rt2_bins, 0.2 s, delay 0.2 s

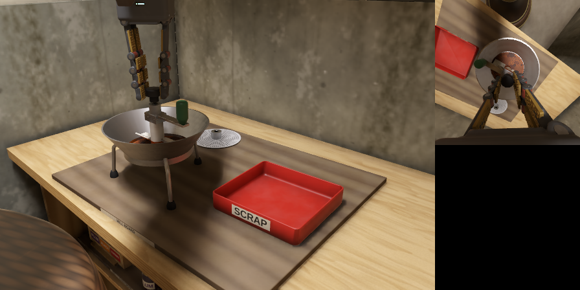R 567 84 214, 0 0 -100, -21 98 0, 29. Camera -39 -300 405, 84 35 -40, 38 -93 -2

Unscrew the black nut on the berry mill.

0 128 128 128 127 129 207 219
